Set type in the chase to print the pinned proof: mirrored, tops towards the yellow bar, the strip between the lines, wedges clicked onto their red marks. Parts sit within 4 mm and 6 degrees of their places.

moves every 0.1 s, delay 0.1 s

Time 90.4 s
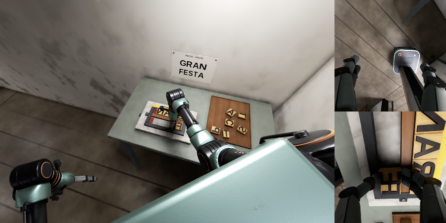C554 R510686362500600500528500596045t500469646i512531646m488531646e542622290 L406667273500600500591500541126t500575645i512426647m488426647e432627200

hold
hold
hold
hold
Rt500510498i500492499m500492499
R501499499t500503500i500497500m500497500
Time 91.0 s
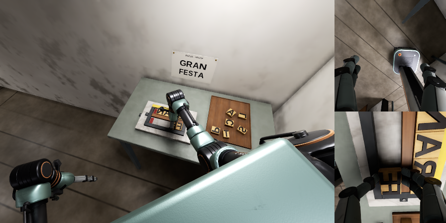C554 R510687362500600499528500596045t500469646i512531646m488531646e543622289 L406667273500600500591500541126t500575645i512426647m488426647e432627200

Rt500499500i500501500m500501500
Rt500498500i500502500m500502500
Rt500497500i500503500m500503500
Rt500496500i500504500m500504500
Rt500496500i500504500m500504500
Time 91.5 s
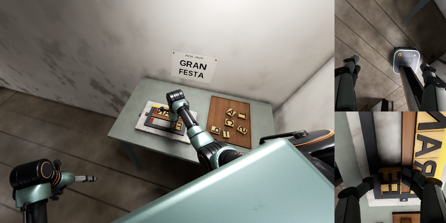C554 R510687362500600499528500596051t500465646i512533647m488533647e543622289 L406667273500600500591500541126t500575645i512426647m488426647e432627200

hold
hold
hold
R501498499
R501494499
R501489499501500500500
